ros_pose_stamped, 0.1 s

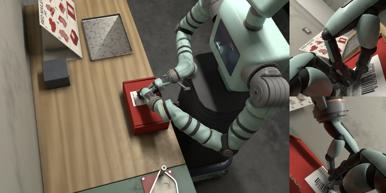R 355 -17 92, 61 12 -78, 77 17 62, 0, tips 13 36 104, 18 45 105, 4 42 105. L 390 -15 88, 18 -38 -91, -38 82 -43, 0, tips 12 -42 100, 21 -39 104, 3 -41 105. Base. Camera 612 659 1216, -18 -50 -85, -97 24 6
right_pose: {position: {x: 0.3553, y: -0.0173, z: 0.0923}, orientation: {x: 0.594, y: 0.735, z: 0.253, w: 0.209}}
right_gripper: {position: 0.0000}
right_thumb: {thumb_x: 0.0128, thumb_y: 0.0358, thumb_z: 0.1042}
right_index: {index_x: 0.0182, index_y: 0.0448, index_z: 0.1054}
right_middle: {middle_x: 0.0035, middle_y: 0.0422, middle_z: 0.1053}
left_pose: {position: {x: 0.3896, y: -0.0149, z: 0.0879}, orientation: {x: -0.211, y: 0.953, z: -0.212, w: 0.050}}
left_gripper: {position: 0.0000}
left_thumb: {thumb_x: 0.0118, thumb_y: -0.0418, thumb_z: 0.0999}
left_index: {index_x: 0.0211, index_y: -0.0386, index_z: 0.1044}
left_middle: {middle_x: 0.0029, middle_y: -0.0414, middle_z: 0.1047}
base: {forward: 0.0000, left: 0.0000, turn_left: 0.000}

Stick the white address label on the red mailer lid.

right_pose: {position: {x: 0.3498, y: -0.0178, z: 0.0852}, orientation: {x: 0.594, y: 0.735, z: 0.253, w: 0.209}}
right_thumb: {thumb_x: 0.0133, thumb_y: 0.0437, thumb_z: 0.1012}
right_index: {index_x: 0.0173, index_y: 0.0385, index_z: 0.1034}
right_middle: {middle_x: 0.0035, middle_y: 0.0389, middle_z: 0.1037}
left_pose: {position: {x: 0.3938, y: -0.0147, z: 0.0836}, orientation: {x: -0.211, y: 0.954, z: -0.209, w: 0.046}}
left_gripper: {position: 0.0005}
left_thumb: {thumb_x: 0.0082, thumb_y: -0.0366, thumb_z: 0.1015}
left_index: {index_x: 0.0227, index_y: -0.0413, index_z: 0.1053}
left_middle: {middle_x: 0.0024, middle_y: -0.0415, middle_z: 0.1057}
base: {forward: -0.0001, left: 0.0000, turn_left: 0.000}
